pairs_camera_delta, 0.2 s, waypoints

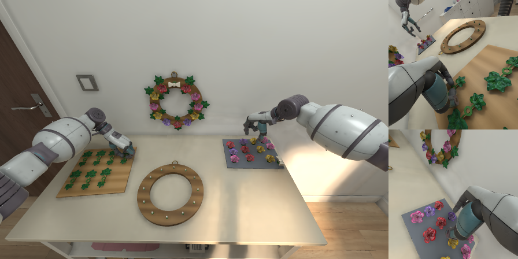R 296 32 820, -1 78 62, -50 -54 68, 34, tips 21 20 153, 22 95 154, 8 54 93. L -368 148 870, 0 78 62, -98 -11 14, 2, tips 24 -42 133, 27 -73 136, 8 -55 89. Base. Head 0 38. Camera 669, 0 -79 -62

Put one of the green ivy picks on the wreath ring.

R: position x=+0 y=+0 z=+0 rotation rx=+0.0 ry=+0.3 rz=+0.2 grip=-1 thumb thumb_x=+0 thumb_y=+0 thumb_z=+0 index index_x=+0 index_y=+0 index_z=+0 middle middle_x=+0 middle_y=+0 middle_z=+0 | L: position x=+7 y=-15 z=-14 rotation rx=-0.5 ry=+0.1 rz=+0.6 grip=-1 thumb thumb_x=+0 thumb_y=-1 thumb_z=+0 index index_x=+0 index_y=+2 index_z=-1 middle middle_x=+0 middle_y=+0 middle_z=-1 | base forward=+0 left=+0 turn_left=+0.0
